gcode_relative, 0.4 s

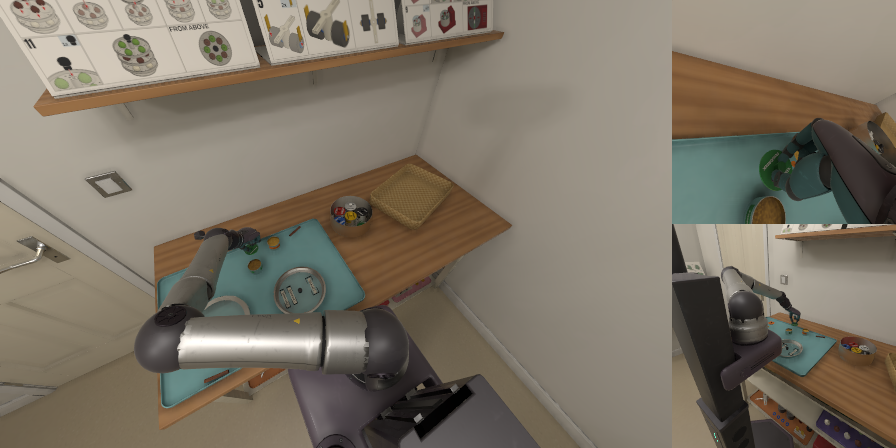R 628 180 945, 0 0 -100, 77 -64 0, 2, tips 15 36 124, 15 61 125, 7 44 67, -10 42 59, -21 40 54. Base. Camera 11 119 1706, 56 -31 -77, -48 -88 0

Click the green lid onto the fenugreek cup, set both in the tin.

G91 G1 X-39.6 Y6.8 Z6.6 A0.0 B0.0 C0.0 S0.0
M100 (thumb) 0.3 1.1 -0.2
M100 (index) 0.8 -2.3 -0.3
